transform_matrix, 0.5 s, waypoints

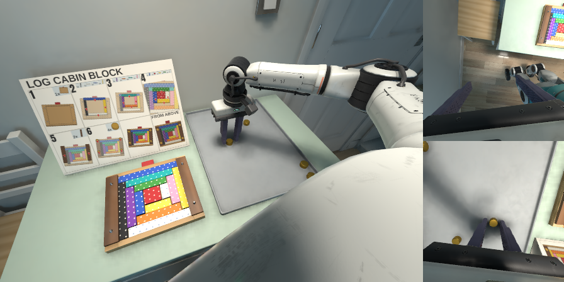R 474 -358 31, 0 0 -100, 28 96 0, 37. L 260 402 307, 0 0 -100, 0 -100 0, 128. Base. Head -34 48. Camera 135 -45 524, 55 -38 -74, -56 -83 0
right matrix: -0.959 0.284 0.000 0.474 0.284 0.959 -0.001 -0.358 0.000 -0.001 -1.000 0.031; gripper: 0.037
left matrix: 1.000 0.002 0.002 0.260 0.002 -1.000 -0.001 0.402 0.002 0.001 -1.000 0.307; gripper: 0.128
base: 0.000 0.000 0.000
head: -0.600 0.837

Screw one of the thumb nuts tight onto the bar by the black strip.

right matrix: -0.959 0.284 0.000 0.474 0.284 0.959 -0.001 -0.358 0.000 -0.001 -1.000 0.021; gripper: 0.000
head: -0.598 0.837
